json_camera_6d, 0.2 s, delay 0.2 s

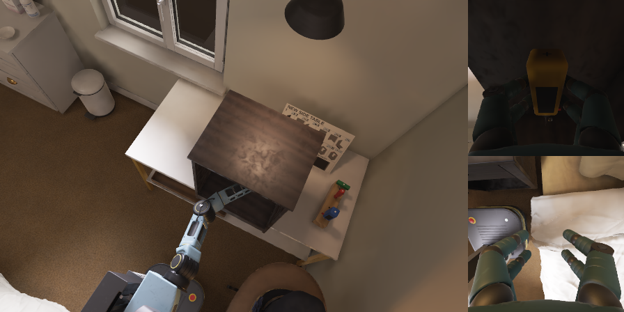R -422 1190 1375, -8 40 91, -48 79 -39, 50, tips 18 -33 131, 19 33 131, -19 33 132, -19 -33 131. L 93 8 1328, -11 -51 -85, 44 -79 42, 34, tips 18 26 130, 19 -25 130, -19 -25 130, -19 26 131. Base. Camera 2448, 8 -40 -91
{"right": {"position": [-0.422, 1.190, 1.375], "rotation": [0.874, 0.467, -0.130, -0.479, 0.789, -0.385], "gripper": 0.050, "thumb": [0.018, -0.033, 0.131], "index": [0.019, 0.033, 0.131], "middle": [-0.019, 0.033, 0.132], "ring": [-0.019, -0.033, 0.131]}, "left": {"position": [0.093, 0.008, 1.328], "rotation": [0.890, 0.328, -0.316, 0.441, -0.793, 0.420], "gripper": 0.034, "thumb": [0.018, 0.026, 0.130], "index": [0.019, -0.025, 0.130], "middle": [-0.019, -0.025, 0.130], "ring": [-0.019, 0.026, 0.131]}, "base": [0.000, 0.000, 0.000]}

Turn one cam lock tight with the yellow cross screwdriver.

{"right": {"position": [-0.422, 1.190, 1.375], "rotation": [0.874, 0.468, -0.130, -0.479, 0.789, -0.385], "gripper": 0.050, "thumb": [0.018, -0.033, 0.131], "index": [0.019, 0.033, 0.131], "middle": [-0.019, 0.033, 0.132], "ring": [-0.019, -0.033, 0.131]}, "left": {"position": [0.091, -0.024, 1.309], "rotation": [0.890, 0.327, -0.317, 0.442, -0.788, 0.428], "gripper": 0.020, "thumb": [0.018, -0.013, 0.112], "index": [0.019, 0.028, 0.085], "middle": [-0.019, 0.028, 0.084], "ring": [-0.019, -0.028, 0.089]}, "base": [0.000, 0.000, 0.000]}
